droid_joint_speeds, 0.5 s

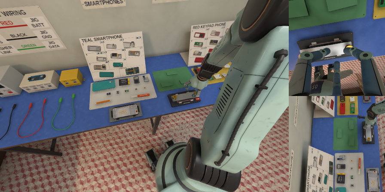R joints 40 16 126 11 26 90, 290 -264 903, 6 -7 -100, -77 -64 0, 41, tips 0 -28 147, 25 14 146, -24 14 147. Torso joints 256. Camera 37 183 1490, 49 -21 -85, -39 -92 0

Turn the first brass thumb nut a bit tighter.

[-0.32, -0.20, 0.34, 0.16, -0.38, -2.04, 0.71, 0.000, 0.000, 0.000, 0.000, 0.000, 0.000, 0.000, 0.000, 0.000, 0.000]
